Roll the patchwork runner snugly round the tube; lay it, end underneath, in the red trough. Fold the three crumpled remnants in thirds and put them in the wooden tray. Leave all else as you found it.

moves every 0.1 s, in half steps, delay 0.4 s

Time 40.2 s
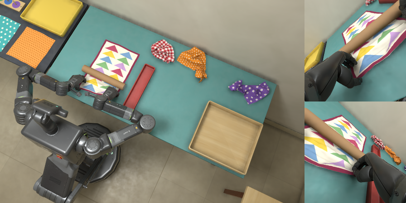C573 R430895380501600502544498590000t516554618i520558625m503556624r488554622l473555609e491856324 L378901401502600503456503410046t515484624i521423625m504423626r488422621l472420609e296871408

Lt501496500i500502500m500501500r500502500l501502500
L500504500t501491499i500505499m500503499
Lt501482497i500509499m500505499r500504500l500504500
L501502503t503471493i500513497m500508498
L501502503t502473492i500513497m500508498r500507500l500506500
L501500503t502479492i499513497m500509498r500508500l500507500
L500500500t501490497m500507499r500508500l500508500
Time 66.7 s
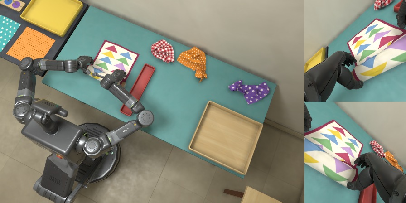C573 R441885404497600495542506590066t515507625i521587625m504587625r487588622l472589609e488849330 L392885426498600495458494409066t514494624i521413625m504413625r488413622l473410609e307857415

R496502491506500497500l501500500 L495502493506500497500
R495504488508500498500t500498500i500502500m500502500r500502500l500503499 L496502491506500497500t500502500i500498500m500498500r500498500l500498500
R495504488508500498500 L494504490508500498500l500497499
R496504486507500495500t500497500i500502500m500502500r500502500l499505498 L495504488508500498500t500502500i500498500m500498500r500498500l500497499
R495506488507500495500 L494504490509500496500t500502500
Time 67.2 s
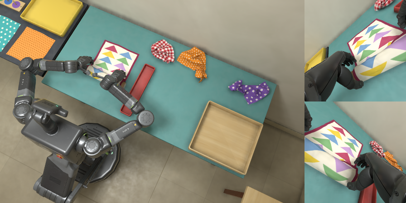C573 R441885404498600496542504590068t515506625i521588625m504588625r487589622l473589609e488849329 L392885426499600496458496409067t515495624i521412625m504412625r488411622l473410609e307857415

R493506487507500495500t500497500i500502500m500502500r500502500 L494504490507500495500t500502500i500498500m501498500r500498500l500498499
R493504487508500498500m500502500 L494504490506500497500t500502500i500498500r500498500
R496504486508500498500t500498500i500502500m500502500r500502500l499505498 L494504490508500498500t500502500i500497500m500498500r500497500l500498499
R496504486508500498500 L496506491508500498500t500502500m500498500r500498500
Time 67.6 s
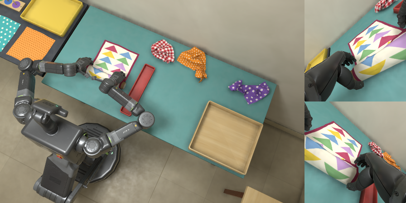C573 R440886402501600502542498591072t515503625i521590625m504590625r487591622l473591608e489850328 L391886424500600502458502409071t515496624i521410625m503410625r488409622l473408608e305858415

R495506488507500495500 L496506491509500496500
R495508493506500497500 L497506494506500497500
R496508495506498497500 L498508495506500497500
R499508497506500497500 L497510496505500498500
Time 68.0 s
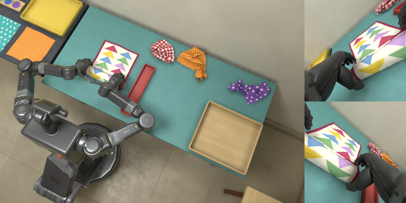C573 R440887400503600507542492590077t515501625i521592625m504593625r487593622l473591608e490852326 L390887423503600507458508409076t515499624i521407625m504408625r487407622l473409608e303860414

R499510497506500497500 L497512496505500498500
R499512497505500498500 L499510497505500498500
R497512496505500498500 L499510497506500497500
R501510498505500498500e501502498 L501510498
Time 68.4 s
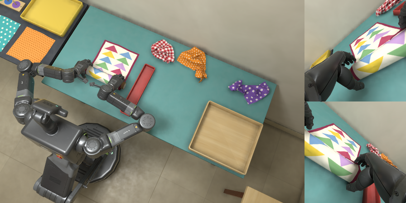C573 R439889399506599512542487590078t515500625i521593625m504593625r487593622l473592608e490853325 L390889422505599512458513410078t515500624i521406625m504407625r487406622l473409608e302861413

R500508500504500497500 L500510500504500497500e494502499
R503508504504500497500 L501510503504500497500
R503506504504500497500 L500506504505500498500
R501510503504500497500 L501510503
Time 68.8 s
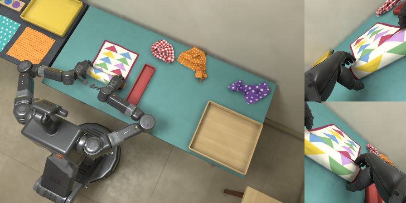C573 R439892399507599515542483589078t515500625i521593625m504593625r487593622l473592608e490855324 L390892422507599516459517411078t515500624i521406625m504407625r487406622l473409608e301863413

R501510503 L503508504504500497500
R501510503503500499500 L503510504
R501508503503500499500 L501508503504500497500
R502508501 L501508503
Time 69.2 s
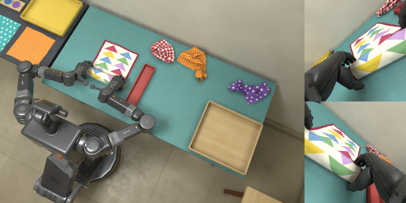C573 R440894400509598518541480589078t515500625i521593625m504593625r487593622l473592608e490856324 L390894423508598518459520411078t515500624i521406625m504407625r487406622l473409608e300864412

R502506501503500499500 L500506500
R502504501 L500506500
R500502500
L500500500
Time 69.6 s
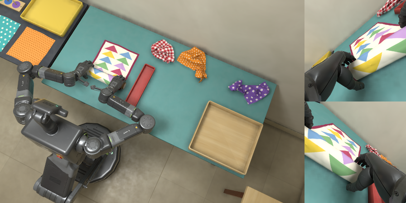C573 R440896401510598520541478589078t515500625i521593625m504593625r487593622l473592608e490857323 L391896424509598520459522412078t515500624i521406625m504407625r487406622l473409608e300865412

R498500499
hold
hold
hold
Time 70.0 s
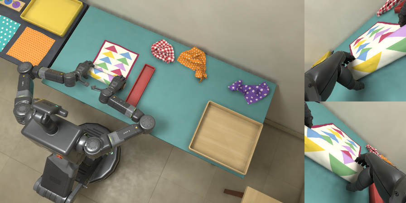C573 R440897401510597520541477588078t515500625i521593625m504593625r487593622l473592608e490858323 L391897424509597520459522412078t515500624i521406625m504407625r487406622l473409608e299866411

Rr500497500l500499500 L500498500t500498500i500501500m500501500r500505500l499500500
R500496500t501505500i500497500m500499500r500494500l500497501 Lt500493501i499504501m500502500r500506500l499502501
R501496503t500501500i500498500m500498500r500499500l500501500 L501496503t500499500i499500500m499500500r500503500l499500500
R503496504t500504500i500495500m500495500r500498500l499502500 L501496503t500496500i500502500m500501500r500502500l499500500
R501496503t500501500i500499500m500499500r500497500l499500500 L501496503t500501499i500500499m500502500r500501500l500499500
R501496503t500506500i500497500m500499500r500496500 L501496503t500497500i500504500m500505500r500502500l500500499
R501496503t500503500i500497500m500497500r500498500 L501496503t500497500i500505500m500505500r500502500l500500499
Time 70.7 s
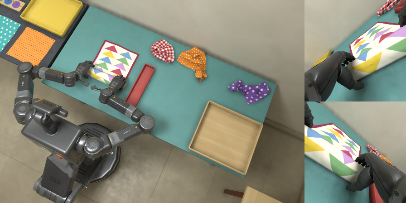C573 R440897401510597520541477588077t515501625i521592625m504593625r487590622l473589609e490858323 L391897425509597520459522412074t515497625i521408626m504408625r487410622l473410609e300866411

R501496503t500503500i500495500m500495500r500498500l500498500 L501496503t500497500i500501500m501500500r500503500l500502500
R501496503t500503500m500495500 L502496501t500493500i500503500m500501500r500503500l500502500
R501496503t500504500m500499500r500495500l500496500 L504496502503500499500t500497500i500504500m500505500r500504500l500503500
R501498503t500509500i500496500m500499500r500495500l500496500 Lt500497500i500505500m500505500
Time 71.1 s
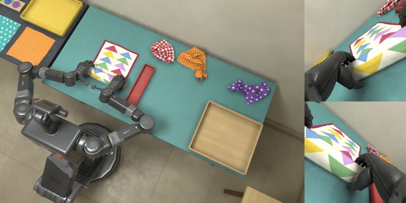C573 R441897402510597520541478588070t515505625i521589625m504590625r487587622l472589609e490858323 L391897425509597520459522412070t515495624i521410625m504410625r488412622l473411609e300866411

R501498503t501512499i500494500m500497500r500495500l500496500 L501498503i500504500m500505500l500501500
Rt501511499i500493500m500496500r500496500l500497500 Lt500496500i500501500m500500499r500503500l500503500
Rt500508499i500494499m500495499r500495500l500495500 Lt500491500i500503500m500501500r500504500l500504500
Rt500505499m500496499r500494500l500495500 Lt500488499i500505500m500502500l500504500
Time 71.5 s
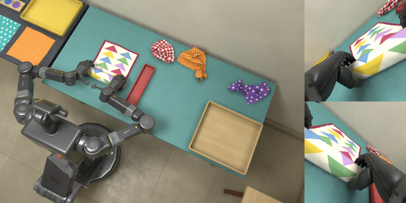C573 R441897403510597520541478588061t515509625i521584625m504585625r487584622l472586609e490858324 L392897426509597521459523412060t515489625i521415625m504413625r488416622l473414609e300866412

Rt500501500i500497500m500498500 Lt500492499m500503500r500503500l500503500
Rt500499500i500499500l500498500 Lt500494499m500503500r500505500l500503500
Lt500496500l500503500
Ri500499500r500496499 Lt500497500i500502500
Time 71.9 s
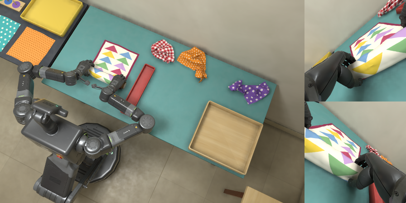C573 R441897403510597520541478588050t515516624i521580625m504581625r487580622l472580610e490858324 L392897427510597521459523412052t515485625i521418625m504417625r488420622l473418609e300866412

Lr500505499
Ll500501500
Lt500497500r500501499
Rt500507500i500498500m500499500 Lt501492499i500503500m500501500
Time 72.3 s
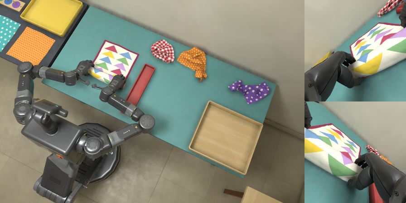C573 R441897403510597520541477588051t516513624i521579625m504579625r487577622l472576609e490858324 L392897427510597521459523412049t515485624i521420626m504420625r488420622l473422609e300866412

Rt500511499i500496500m500498500 Lt501488498i500505499m500502499
Rt500514498i500494499m500497499 Lt501486498i500506499m500503499
Rt500514498l500499500
Ri500493499r501498500 Lm500503500
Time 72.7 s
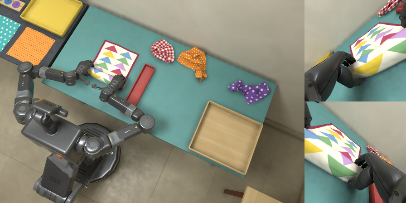C573 R441897403510597520541477588051t516512624i521578625m504579625r487576622l472576609e490858324 L392897427510597521459523412050t515486625i521421626m504420625r487421622l473423609e300866412

hold
hold
hold
hold
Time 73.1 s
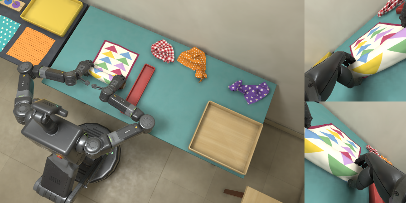C573 R441897403510597520541477588049t516514624i521578625m504578625r487577622l472576609e490858324 L392897427510597521459523412049t515484624i521421625m504420625r487420621l473423609e300866411

R500496500496500503500 L501496498495500502500
R500494500493500505500 L500494500491500504500
R500492500487500507500 L502492501486500506500
R501492503485500508500r500498499 L502492501482500508500
R501490503482500508500 L502490501479500509500
R501492503481500510500 L501490503479500509500
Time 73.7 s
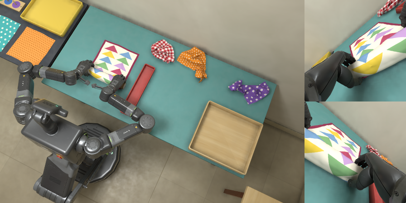C573 R441897403509598519541479589049t515514624i521578625m504578625r488578622l472575609e490858324 L392897427509598519459521411049t515484624i521421625m504420625r487420621l473423609e300866412

R499494502481500510500m500497500r500499500 L501494503479500509500
R501494503481500510500 L501496503481500510500e514484508
R501494503480500507500 L503496504481500510500
R501496503480500507500 L501496503479500509500
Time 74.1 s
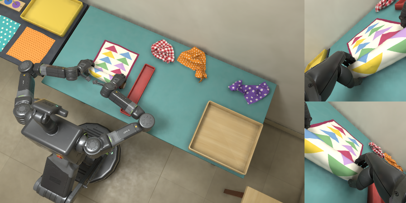C573 R441896404503600508542492590049t515514624i521578625m504578625r488578621l472575609e490856325 L392895427503600507458508410049t515484624i521421625m504420625r487420621l473423609e302864413

R501498503481500510500 L503496504480500507500
R503498504481500510500e494488515 L503498504479500509500
R503500506481500510500 L503500504481500510500
R503500506479498509500 L503500506481500510500
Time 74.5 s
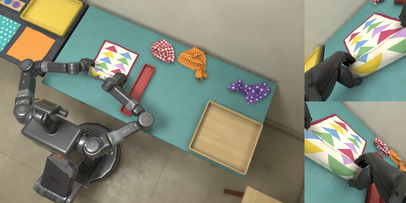C573 R441895404497600494542507590049t515515624i521578625m504578625r488578622l472575609e489854328 L392895427496600493458492410049t515484624i521421625m504420625r487420621l473423609e305861414

R503502506479498509500 L503500506479500509500
R503502506479500509500l500499500 L503502506479500509500
R503502506481500510500 L503502506479500509500
R502502508482500508500 L502502508482500508500
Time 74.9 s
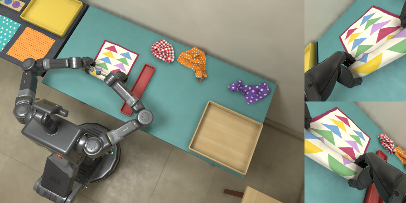C573 R442896405490597480541522588049t515515624i521578625m504578625r488578622l472575609e487852331 L393895428490597479459477412049t515484624i521421625m504420625r487420621l473423609e309860415

R503502506483500507500 L503502506485500508500
R502502505485500508500 L502502505485500508500
R501500503488500505500 L503500504487500507500
R502500501491500504500 L501500503491500504500
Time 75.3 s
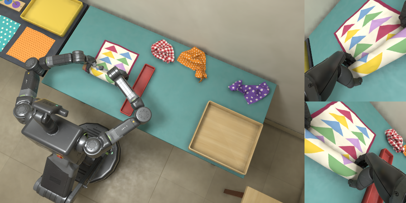C573 R442896406484593467539537584049t515515624i521578625m504578625r488578622l472574609e485852335 L393896429484593466461462416049t515484624i521421625m504420625r487420621l473423609e314859415

L500498500
hold
hold
hold
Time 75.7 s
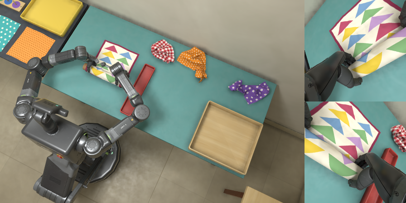C573 R443897407480588457537547580049t515515624i521578625m504578625r488578622l472574609e482852338 L394897430480588457463452421049t515484624i521421625m504420625r487420621l473423609e318859416

hold
R498498499503500499500
R498496499504500497500t500510499i500495500m500498500l500502500
R499496497506500497500t500503500i500499500m500501500r500502500l500506500
R499496497509500496500t500494500i500507500m500507500r500507500l500512500
R497496496512500495500t500498500i500502500m500502500r500503500l500506500
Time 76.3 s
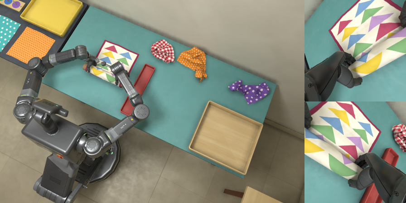C573 R443897407479588456537548579049t515515624i521578625m504578625r488578622l472574609e482852339 L394897430479587456463451421049t515484624i521421625m504420625r487420621l473423609e319859416

R497494496515500492500t500492500i500507500m500506500r500506500l501507499
R498494495519500490500t500498500i500502500m500501500r500502500l501502499
R498494495522500489500t500493500i500507500m500507500r500507500l500507499
R497494494522500489500r500506500l500506499
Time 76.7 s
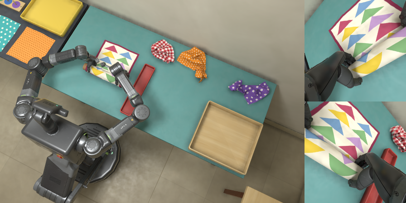C573 R443896407481590460538544581052t515514624i521580626m504581625r488581622l472581610e482852338 L394897430479587456463451421049t515484624i521420625m504420625r487420621l473423609e318859416

R497496494523500492500t500495500
R497498494523500492500e513498480
R498498495522500489500i500501500
R496498495522500489500
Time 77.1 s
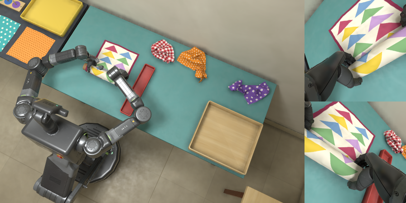C573 R443896407487595471540532586063t515508624i521586626m504586625r488586622l473589609e485852335 L394897430479587456463451421049t515484624i521420625m504420625r487420621l473423609e318859416

R496498495522500489500
R497500494522500489500
R497498494521500491500
R498500492521500491500
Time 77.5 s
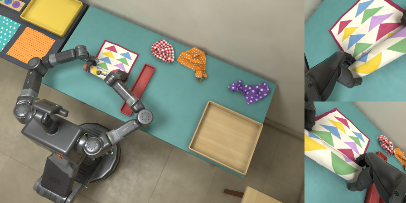C573 R443896407493599486542515590072t515503624i521590626m504590625r487591622l473593608e487852331 L394897430479587456463451421049t515484624i521420625m504420625r487420621l473423609e318859416

R497498494522500489500
R497498494522500489500
R497498494524500490500
R497500494524500490500t500501500i500501500r500499500l500499500
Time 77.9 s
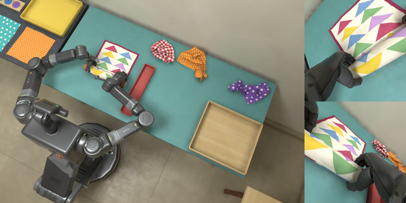C573 R442896406501600501542499591072t515503624i521590626m504590625r487591622l473593608e489854328 L394897430479587456463451421049t515484624i521420625m504420625r487420621l473423609e319859416

R497500494522500489500i500499500
R497500494521500491500t500503500i500498500m500497500r500497500l500498501
R498500495519500490500t500505500i500496500m500496500r500496500l500496501
R498502495516500491500t500505500i500496500m500495500r500495500l500494501
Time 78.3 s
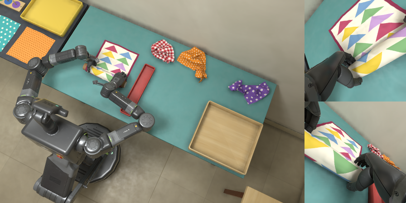C573 R442896406508598516542482589072t515503624i521590626m504590625r487591622l473593608e490856325 L394897430479587456463451421049t515484624i521420625m504420625r487420621l473423609e319859416

R499502497513500493500t500504500i500496500m500496500r500496500
R499500497509500496500t500501500i499500500m500499500r500496500l500497500e500502496
R499500497505500498500t500506500i500498500m500499500r500495500l500497500
Rt500501500r500499500l500501500
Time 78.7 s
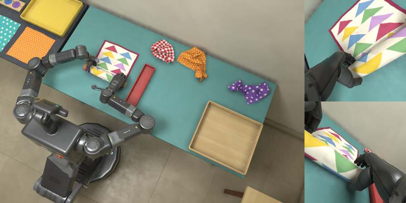C573 R442896406514594530540467585067t515506624i521588626m504587625r488588622l473590609e490860323 L394897430479587456463451421049t515484624i521420625m504420625r487420621l473423609e319859416

Rt500503500i500499500m500498500r500497500l500498500
R498498499t500498500i500499500m500499500r500502500l500502500
Rt500499500
hold
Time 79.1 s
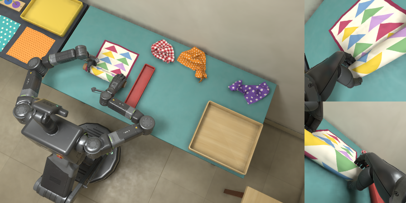C573 R442896406517591537538459583060t515510624i521586626m504584625r488582622l473584609e490861322 L394897430479587456463451421049t515484624i521420625m504420625r487420621l473423609e319858416

hold
Rt500506500i500495500m500494500r500494500l500495500
Rt500511500i500489500m500489500r500489500l500489500
Rt500503500i500499500m500499500r500495500l500494500
Rt500509499i500498499m500498499r500496500l500496500
Rt501514498i500495499m500497499r500496500l500498500
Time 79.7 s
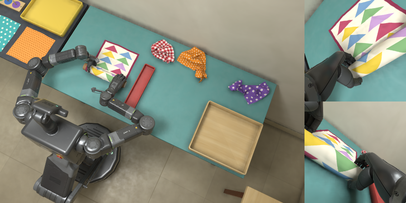C573 R442897406517591537539459583058t515511624i521584626m504583625r488583622l472586609e490861322 L394897430479587456463451421049t515484624i521420625m504420625r487420621l473423609e319858416

Rt501514498
Rr500497499
hold
hold
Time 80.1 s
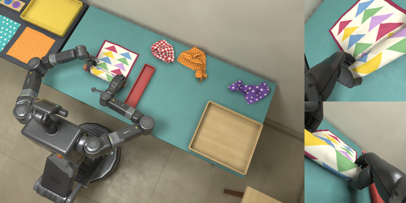C573 R442897406517591537538459583050t515514625i521579625m504579625r487578622l472577609e490861322 L394897430479587456463451421049t515484624i521420625m504420625r487420621l473423609e319858416

Rr500498500
hold
hold
hold
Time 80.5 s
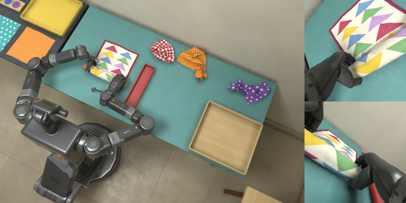C573 R442897406517591537538459583049t515514624i521578625m504578625r487578622l472575609e490861322 L394897430479587456463451421049t515484624i521420625m504420625r487420621l473423609e319858416

L498498499503498499500r500501500
L498496499505498498500t500491499i500505500m500502500l500499500
L498496499506500497500t500498500i500501500m500500499r500499500l500496500
L498496499509500496500t500507500i500495500m500495500r500494500l500489500
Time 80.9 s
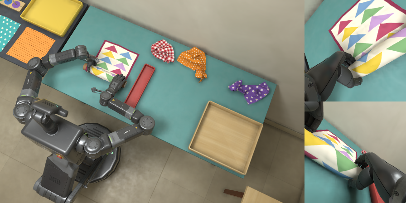C573 R442897406517591537538459583049t515515624i521578625m504578625r487578622l472575609e490861322 L394897430479587456463451421049t515484624i521420625m504420625r487420621l473423609e319858416

L498494499513500493500t500504500i500499500m500499500r500498500l500494500
L497494496516498491500t500509500i500494500m500494500r500494500l500493500
L498494495519500490500t500503500i500498500m500499500r500499500l500499500
L497494494521500491500t500507500i500493500m500493500r500494500l501497500
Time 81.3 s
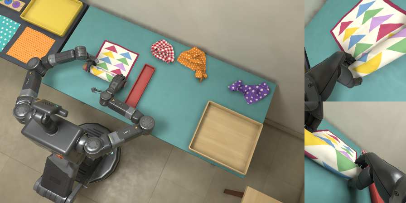C573 R442897406517591537538459583049t515515624i521578625m504578626r487578622l472575609e490861322 L394896430481589458462454420050t515485625i521420626m504420625r487419621l472420609e318858416

L497494494521500491500r500495500l501498500
L497496494522500489500
L498498495522500489500l500497499e476502498
L497500494522500489500
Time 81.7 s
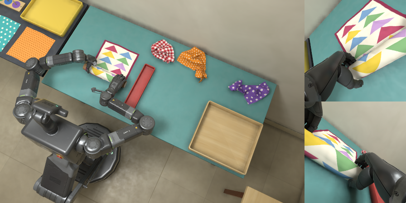C573 R442897406517591537538459583049t515515624i521578625m504578626r487578622l472575609e490861322 L394896430486594469460466415062t515492625i521415626m504415625r487414621l472413609e314859415

L497500494524500490500
L497498494524500490500
L498498495521500491500
L498500495521500491500
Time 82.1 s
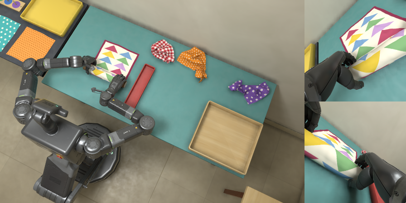C573 R442897406517591537538459583049t515515624i521578625m504578626r487578622l472575609e490861322 L394896430493598484459482411071t515496625i521410626m504410625r487409621l473409609e310860415

L497500494522500489500
L497498494522500489500
L497498494522500489500
L497498494522500489500
